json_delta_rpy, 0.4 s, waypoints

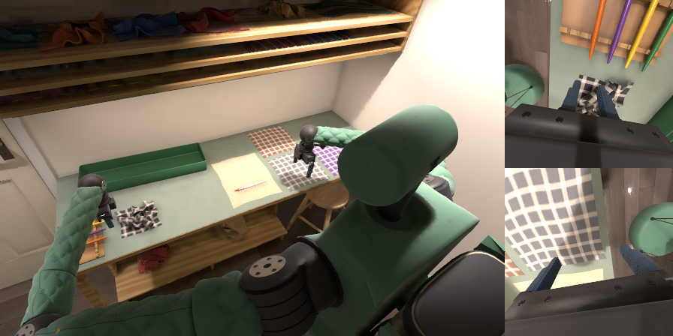R 647 -362 109, 0 0 -100, -100 9 0, 110. L 782 532 102, 0 0 -100, 100 -9 0, 32. Base. Camera -78 426 1045, 61 -41 -68, -52 -85 4

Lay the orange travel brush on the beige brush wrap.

{"right": {"position": {"x": 0.0, "y": 0.5, "z": -0.3}, "rotation": {"roll": 0.1, "pitch": 0.0, "yaw": 0.0}}, "left": {"position": {"x": 6.0, "y": 125.6, "z": -35.5}, "rotation": {"roll": 0.2, "pitch": -0.1, "yaw": 0.0}}}
